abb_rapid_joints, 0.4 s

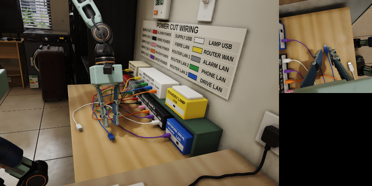R joints -35 37 -44 123 14 26 67, 440 -106 808, 5 -32 -95, -99 -15 0, 24. Torso joints 289. Camera 307 -653 1129, 36 86 -36, 93 -36 8
MoveAbsJ [-35.1,36.8,-44.2,123.3,13.8,25.6,67.3], vmax, fine, tool0;
g_MoveTo 24.0;
Set_torso [288.8];

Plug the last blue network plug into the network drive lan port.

MoveAbsJ [-31.3,40.2,-39.6,123.5,16.5,20.9,66.1], vmax, fine, tool0;
